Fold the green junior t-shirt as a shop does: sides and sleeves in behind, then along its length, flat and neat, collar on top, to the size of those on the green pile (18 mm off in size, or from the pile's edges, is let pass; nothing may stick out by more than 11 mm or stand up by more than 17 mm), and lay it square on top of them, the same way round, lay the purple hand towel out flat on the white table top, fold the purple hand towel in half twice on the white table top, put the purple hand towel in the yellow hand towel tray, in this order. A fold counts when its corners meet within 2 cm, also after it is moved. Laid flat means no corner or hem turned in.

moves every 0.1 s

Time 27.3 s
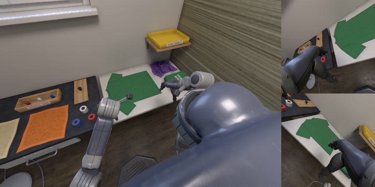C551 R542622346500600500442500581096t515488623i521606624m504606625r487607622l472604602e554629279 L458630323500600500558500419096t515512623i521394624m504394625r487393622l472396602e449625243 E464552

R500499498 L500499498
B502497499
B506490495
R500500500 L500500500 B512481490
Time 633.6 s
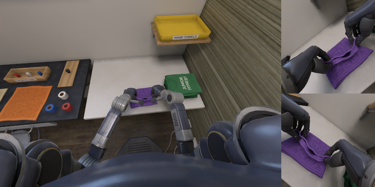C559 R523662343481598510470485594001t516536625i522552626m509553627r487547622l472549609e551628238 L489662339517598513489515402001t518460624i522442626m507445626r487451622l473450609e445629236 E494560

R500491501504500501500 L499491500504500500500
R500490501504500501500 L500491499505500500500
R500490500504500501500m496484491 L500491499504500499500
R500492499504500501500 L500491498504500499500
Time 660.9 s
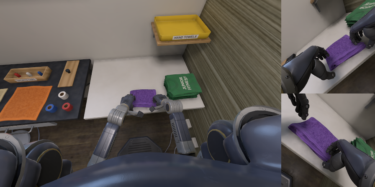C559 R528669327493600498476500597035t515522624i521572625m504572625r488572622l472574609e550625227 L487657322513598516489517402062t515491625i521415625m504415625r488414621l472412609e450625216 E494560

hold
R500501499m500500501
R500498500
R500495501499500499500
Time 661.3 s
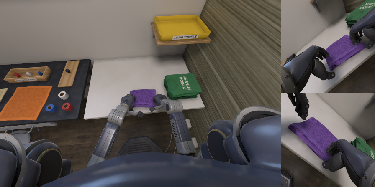C559 R528669327493600498476500597034t515522624i521572625m504571625r488572622l472574609e550625227 L487657322513598516489517402062t515491625i521415625m504415625r488414621l472412609e450625216 E494560

R500491503498500499500
R499487507497500499500
R499488509496500499500
R499490508496500499500
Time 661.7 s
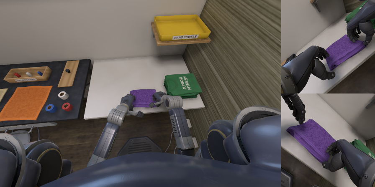C559 R528665330495600494476504597034t515522624i521571625m504571626r488572622l472574609e551627233 L487657322513598516489517402062t515491625i521415625m504415625r488414621l472412609e450625216 E494560

R499494505497500499500
hold
hold
R500500498
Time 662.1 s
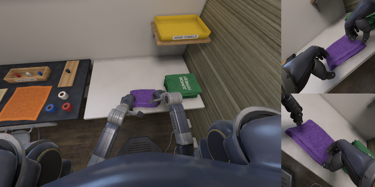C559 R528663331495600491476507597034t515522624i521571625m504571626r488572622l472574609e551628236 L487657322513598516489517402062t515491625i521415625m504415625r488414621l472412609e450625216 E494560

hold
R500501498501500501500
R500502496502500501500
R500504495503500500500
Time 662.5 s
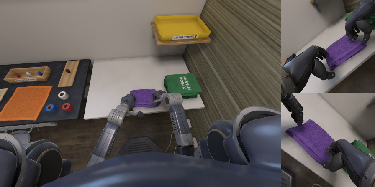C559 R528664330495600493476506597034t515522624i521571625m504571626r488572622l472574609e551627234 L487657322513598516489517402062t515491625i521415625m504415625r488414621l472412609e450625216 E494560

R499505495503500500500
R499506495503500501500
R500506496503500501500
R500507497
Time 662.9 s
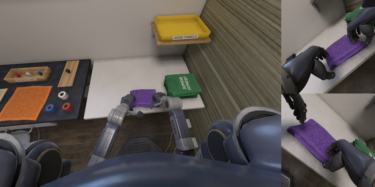C559 R527667329494600497476501597034t515522624i521571625m504571626r488572622l472574609e550626230 L487657322513598516489517402062t515491625i521415625m504415625r488414621l472412609e450625216 E494560

R500507498501500500500
R500506499
R500505499m500500499
hold
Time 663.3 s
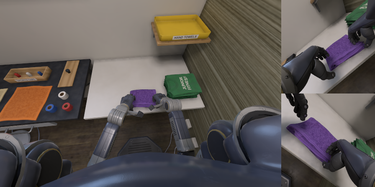C559 R527669329494600498476500597034t515522624i521571625m504571625r488572622l472574609e550625229 L487657322513598516489517402062t515491625i521415625m504415625r488414621l472412609e450625216 E494560

hold
R500501498
hold
Rm500500501
hold
R500501499t500504500i500497500m500497500r500495500l500495500
R500501500i500496500m500495500
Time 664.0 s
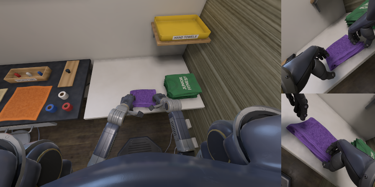C559 R527669329494600499476500597031t515524624i521570625m504570625r488570622l472571609e550625229 L487657322513598516489517402062t515491625i521415625m504415625r488414621l472412609e450625216 E494560

R499501502499500500500t500504500i500495500r500494500l500495500
R499501502t500504500i500495500m500496500r500494500l500495500
R499501502499500500500t500504500i500496500m500496500r500494500l500495500
R499501502t500504500i500495500m500496500r500494500l501495500
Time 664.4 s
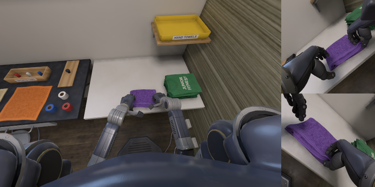C559 R527670331494600498476501597021t516528624i521564625m504565625r488562622l472565609e550626230 L487657322513598516489517402062t515491625i521415625m504415625r488414621l472412609e450625216 E494560

R499501503498500500500t500504500i500495500m500496500r500494500l501495500
R499501503t499504500i500495500m500496501r500494500l500495500
R499500502t499505500i500495500m500497501r500494500l500495500
R499500502t499505500i500495500m500496501r500494500l500495500
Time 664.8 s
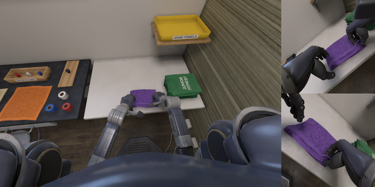C559 R527669332494600496476502597012t515532625i521558625m504559625r488555622l472559609e551627233 L487657322513598516489517402062t515491625i521415625m504415625r488414621l472412609e450625216 E494560

R499500503499500499500t500506500i500495500m500496500r500494500l500495500
R499500503t500506500i500495500m500495500r500494499l500495500
R499500502499500500500t500508499i500494500m500495500r500495499l500495500
R499500501t500509499i500494499m500495500l500495500
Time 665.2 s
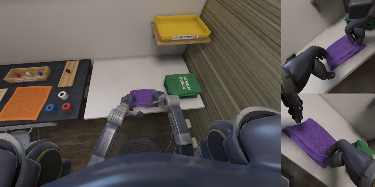C559 R526669333494600495477503597006t515533626i521553626m504555626r488548621l472552609e551627235 L487657322513598516489517402062t515491625i521415625m504415625r488414621l472412609e450625216 E494560

Rt500504499i500493499m500495500l500496500
Ri500494498m500494499
Rm500493499
Rt500517496i499495498m500496498
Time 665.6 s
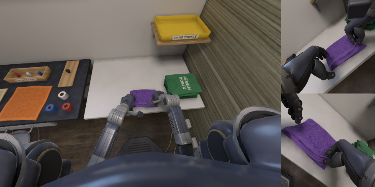C559 R526669334494600495477503597005t515531626i522550625m504551627r488547621l472549609e551627235 L487657322513598516489517402062t515491625i521415625m504415625r488414621l472412609e450625216 E494560

Rt503534487i498487494m501493495
Rt506548475i497479489m501489492
Rt507550471i497475487m501486492
hold
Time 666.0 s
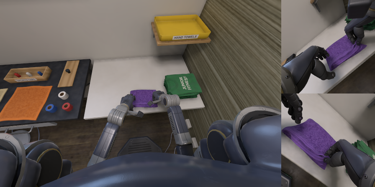C559 R526669334494600495477503597000t516537625i521552626m503552625r488547621l472549609e551627235 L487657322513598516489517402062t515491625i521415625m504415625r488414621l472412609e450625216 E494560

hold
R500498499501500500500t506548471i497473486m502486493
R500496500503500501500
R500494500505500501500m501485492
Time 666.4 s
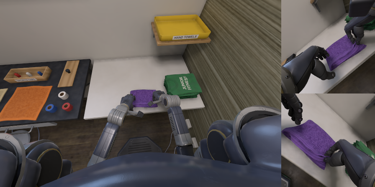C559 R526668334493600498477500597000t516537625i522551626m508553626r488547621l472549609e551627234 L487657322513598516489517402062t515491625i521415625m504415625r488414621l472412609e450625216 E494560

R500492500506500501500
R500491500507500502500
R500491500508500502500t506547471i496472485
R500491500508500502500t506547471m502488494
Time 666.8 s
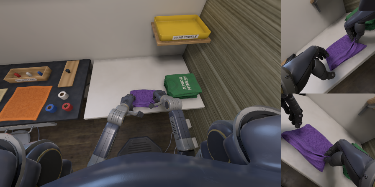C559 R526664335491599509477489597000t516539625i522553626m503548624r488547621l472549609e550626230 L487657322513598516489517402062t515491625i521415625m504415625r488414621l472412609e450625216 E494560

R500491500507500502500i496471485e495496489
R500492500507499501500
R500493500506500501500t506547471
R500494500505500501500
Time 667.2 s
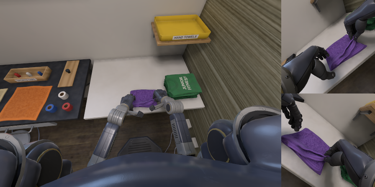C559 R526661335488598519477479595000t516539625i522553626m503547624r488547621l472549609e549624225 L487657322513598516489517402062t515491625i521415625m504415625r488414621l472412609e450625216 E494560

R501495500504500501500
R501497499503500501500
hold
hold
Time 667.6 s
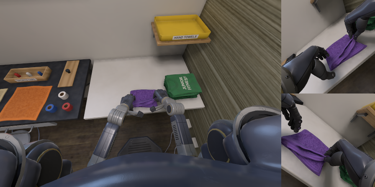C559 R526660335488597522477476594000t516539625i522553626m503547624r488547621l472549609e549623223 L487657322513598516489517402062t515491625i521415625m504415625r488414621l472412609e450625216 E494560

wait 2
R500498499501500500500
R500496499503500501500
R500495498504500501500
R500495497505500501500
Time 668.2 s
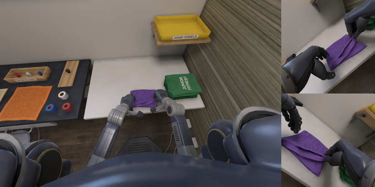C559 R526659335487596525477472593000t516540625i522553626m503547624r488547621l472549609e549623222 L487657322513598516489517402062t515491625i521415625m504415625r488414621l472412609e450625216 E494560

R500495496505500501500
R500496495505500501500
R500498495506500502500
R501499494506500502500
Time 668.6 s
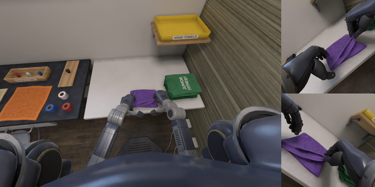C559 R526657334485593533478464591000t516540625i522553626m503547624r488547621l472549609e550620217 L487657322513598516489517402062t515491625i521415625m504415625r488414621l472412609e450625216 E494560

R501499494504500501500
R501499495503500500500
R501500497502500500500
hold
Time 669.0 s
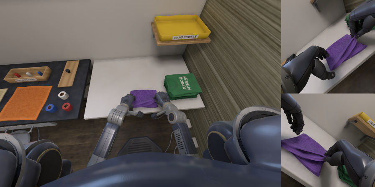C559 R527657332484591537478460589000t516540625i522553626m503547624r488547621l472549609e552618214 L487657322513598516489517402062t515491625i521415625m504415625r488414621l472412609e450625216 E494560

hold
hold
hold
R500502498
R500504497
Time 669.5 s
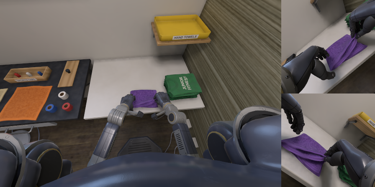C559 R527658332484591538478460589000t516540625i522553626m503547624r488547621l472549609e552618214 L487657322513598516489517402062t515491625i521415625m504415625r488414621l472412609e450625216 E494560

R500507496499500500500
R500508495
R500509496498500499500
R500510496497500499500
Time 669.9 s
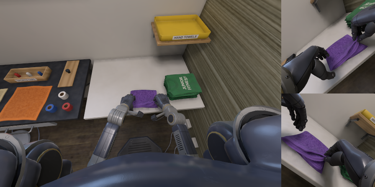C559 R527662331484592535478462590000t516540625i522553626m503547624r488547621l472549609e552618213 L487657322513598516489517402062t515491625i521415625m504415625r488414621l472412609e450625216 E494560

R500509497
R500509497498500500500
R500508498497500499500
R500505499
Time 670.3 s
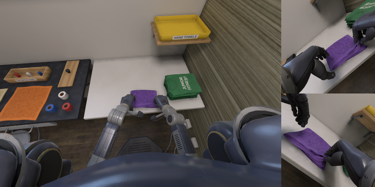C559 R527666330485594532478466591000t516540625i522553626m503547624r488547621l472549609e552618214 L487657322513598516489517402062t515491625i521415625m504415625r488414621l472412609e450625216 E494560

R500503499499500500500
hold
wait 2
Rt505542476i496475487m502493495r499503501l500502501
Rt502517491i498494496m501507499r499510501l498511502
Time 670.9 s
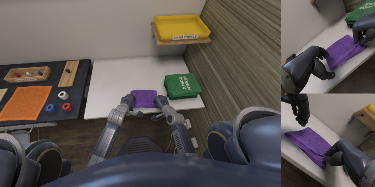C559 R527666330485594531478466591000t516540625i522553627m503547624r488548621l472550609e552618214 L487657322513598516489517402062t515491625i521415625m504415625r488414621l472412609e450625216 E494560

Rt499486500i499516500m499524502r499526501l499522501
Rt499475500i499521500m500528502r499527500l500523500
Rt499469501i499521498m501526501r501520499l502519498
Rt500482500i499517497m503518499r501509499
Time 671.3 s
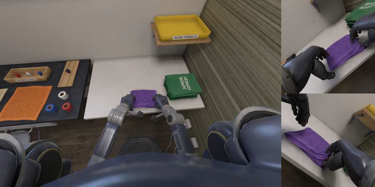C559 R527666330485594531478466591038t515520625i521574626m503575626r487575622l471574610e552618214 L487657322513598516489517402062t515491625i521415625m504415625r488414621l472412609e450625216 E494560

Rt500495500i499512497m503511499l501506499
Rt500501500i499507498m502506499
Ri499503499
Ri499499500m500499500
Ri499497501m500497501
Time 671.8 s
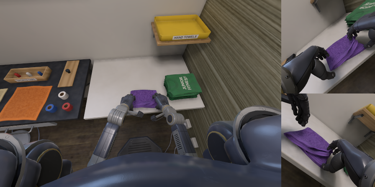C559 R527666330485594531478466591054t515516624i521585623m505585624r487578621l472580609e552618214 L487657322513598516489517402062t515491625i521415625m504415625r488414621l472412609e450625216 E494560

Ri499496501m500495501
Ri499496501m500495501
Ri499496501m500495500
Ri499497501m500496500
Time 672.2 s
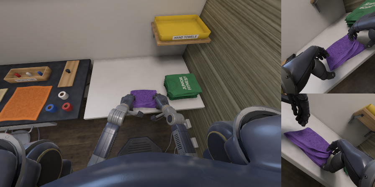C559 R527666330485594531478466591049t515516624i521580625m504580625r487578621l472580609e552618214 L487657322513598516489517402062t515491625i521415625m504415625r488414621l472412609e450625216 E494560

Ri499498501m500497500
hold
Ri500499500
R499499499499500499500
R499499499496500499500
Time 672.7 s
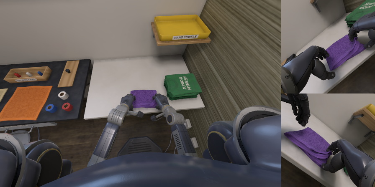C559 R527666329486594531477467592046t515516624i521577625m504577625r487578621l472580609e551618214 L487657322513598516489517402062t515491625i521415625m504415625r488414621l472412609e450625216 E494560

R500498500493500498500
R500498500491500498500
R500497500489500498500
R500496500489500497500
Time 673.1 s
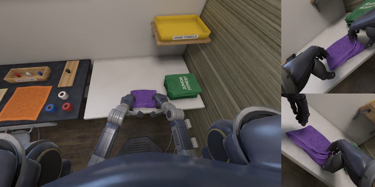C559 R527666329488598518477480595046t515516624i521577625m504577625r487578621l472580609e548621219 L487657322513598516489517402062t515491625i521415625m504415625r488414621l472412609e450625216 E494560

R501496500490500497500i500501500
R500496499492500498500
R500497499495500499500
Rm501501500
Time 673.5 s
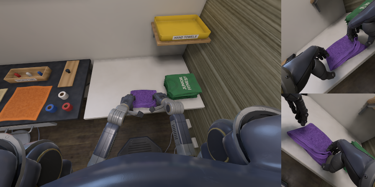C559 R527664329491599506476492597046t515516624i521578625m504577625r487578621l472580609e548624224 L487657322513598516489517402062t515491625i521415625m504415625r488414621l472412609e450625216 E494560

R500499499499500500500
hold
R500499500
hold
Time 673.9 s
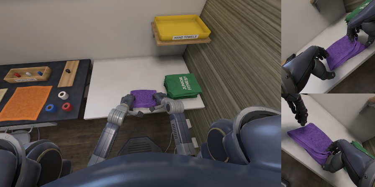C559 R527664329491600505476493597047t515516624i521578625m505578625r487578621l472580609e548624225 L487657322513598516489517402062t515491625i521415625m504415625r488414621l472412609e450625216 E494560

R500500498
R500500496m499500500
R501500495
R501500495499500499500i500499500
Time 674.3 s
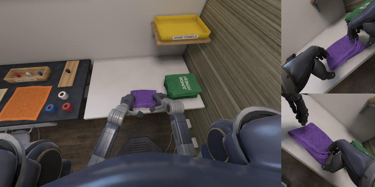C559 R527664328491600505476493597047t515516624i521578625m504578625r487578621l472580609e548624224 L487657322513598516489517402062t515491625i521415625m504415625r488414621l472412609e450625216 E494560

R500500494
R500500493
R500500492499500500500
R500500492
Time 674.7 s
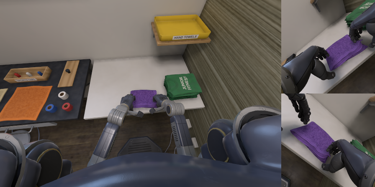C559 R527664325492600503476495597047t515516624i521577625m504578625r487578621l472580609e548623222 L487657322513598516489517402062t515491625i521415625m504415625r488414621l472412609e450625216 E494560

R501500493
R501500494499500500500
R500500494
R500500495
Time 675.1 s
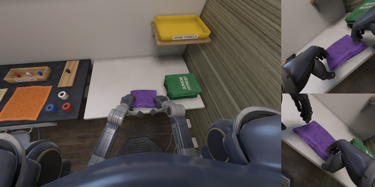C559 R528665322492600502476496597047t515516624i521577625m504578625r487578621l472580609e548622220 L487657322513598516489517402062t515491625i521415625m504415625r488414621l472412609e450625216 E494560

R500500496
hold
hold
hold
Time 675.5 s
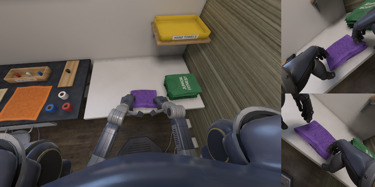C559 R528665321492600502476496597047t515516624i521577625m504578625r487578621l472580609e548621219 L487657322513598516489517402062t515491625i521415625m504415625r488414621l472412609e450625216 E494560

R500498501499500500500t500495500i500506500m500505500r500505500l500505500
R500497502498501499500
R500497504498501499500
R500497505497501499500
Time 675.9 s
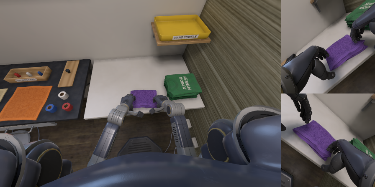C559 R528664323493600499477499597056t515511624i521583625m504582625r487583621l472585609e548622221 L487657322513598516489517402062t515491625i521415625m504415625r488414621l472412609e450625216 E494560

R499498505497501499500
R499498505497501500500
R499499506497501500500
R499499507497502499500
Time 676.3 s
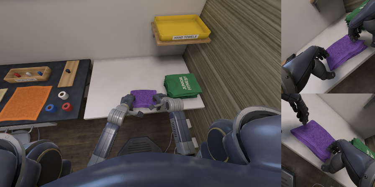C559 R527663325494600494479504598057t515511624i521583625m504583625r487583621l472585609e549625227 L487657322513598516489517402062t515491625i521415625m504415625r488414621l472412609e450625216 E494560

R499500508496502499500
R499501508496502499500
R499502508497503499500
R499504507498503500500
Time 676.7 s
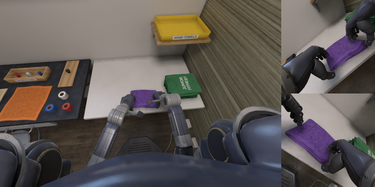C559 R527664329495599489483510598057t515511624i521583625m504583625r487583621l472585609e550627234 L487657322513598516489517402062t515491625i521415625m504415625r488414621l472412609e450625216 E494560

R500504505498502500500
R500504502498501500500
R499505500
R499507499
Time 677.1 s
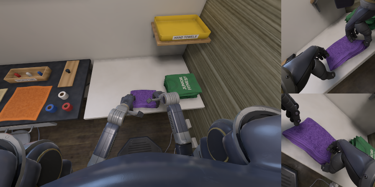C559 R527667330495599487485512598057t515511624i521583625m504583625r487583621l472585609e550628237 L487657322513598516489517402062t515491625i521415625m504415625r488414621l472412609e450625216 E494560

R500507499
R500506499
hold
Rm501501500
hold
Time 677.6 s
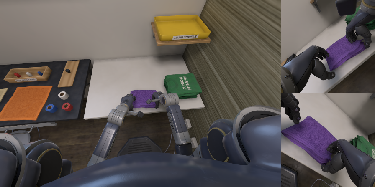C559 R527668330495599487485512598057t515511624i521583625m504582625r487583621l472585609e550628237 L487657322513598516489517402062t515491625i521415625m504415625r488414621l472412609e450625216 E494560

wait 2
Rt501508500
Rt503523500
Rt502524501
Rt502519500
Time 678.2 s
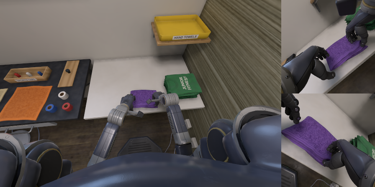C559 R527668330495599487485512598036t517531625i521583625m504582625r487583621l472585609e550628237 L487657322513598516489517402062t515491625i521415625m504415625r488414621l472412609e450625216 E494560

hold
hold
hold
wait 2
R500502498502500500500
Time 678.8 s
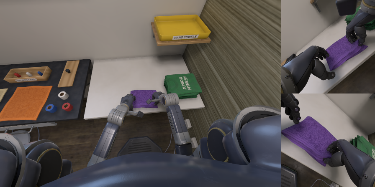C559 R527668330495599487485512598030t518537625i521583625m504582625r487583621l472585609e550628236 L487657322513598516489517402062t515491625i521415625m504415625r488414621l472412609e450625216 E494560

R500502497505500501500
R500502497507500501500
R500503498507500501500
R500503498506500501500
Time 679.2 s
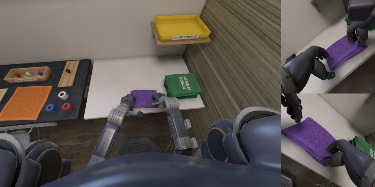C559 R527669330493600497485502599030t518537625i521583625m504582625r487583621l472585609e549626230 L487657322513598516489517402062t515491625i521415625m504415625r488414621l472412609e450625216 E494560

R500503498506500501500
R500503498507500501500
R500503498507500501500
R500502498505500501500
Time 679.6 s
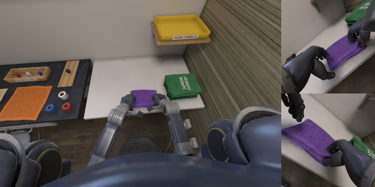C559 R527670330492599507485492599030t518537625i521583625m504582625r487583621l472585609e548624224 L487657322513598516489517402062t515491625i521415625m504415625r488414621l472412609e450625216 E494560

hold
R500502499501500500500
hold
hold
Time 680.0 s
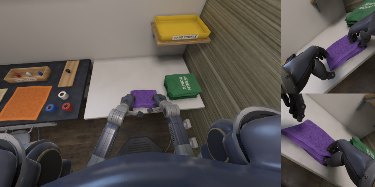C559 R527670330491599509485489598030t518538625i521583625m504583625r487583621l472585609e548623223 L487657322513598516489517402062t515491625i521415625m504415625r488414621l472412609e450625216 E494560

hold
Rt498483500
Rt498479500
hold
hold
